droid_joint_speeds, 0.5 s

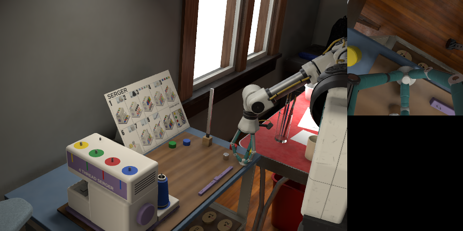R joints 66 96 -104 114 74 -54 -54, 310 -577 806, 0 0 -100, 23 97 0, 11, tips 0 -10 199, 11 7 199, -11 6 199. Torso joints 431. Base. Camera 67 786 1668, 35 -83 -44, -91 -41 4

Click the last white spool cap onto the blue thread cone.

[0.08, 0.01, 0.20, 0.29, 0.00, -0.32, 0.24, 1.00, 0.000, 0.002, -0.001, -0.003, -0.003, -0.001, 0.005, 0.000, -0.002, 0.000, 0.000, 0.000, 0.000]
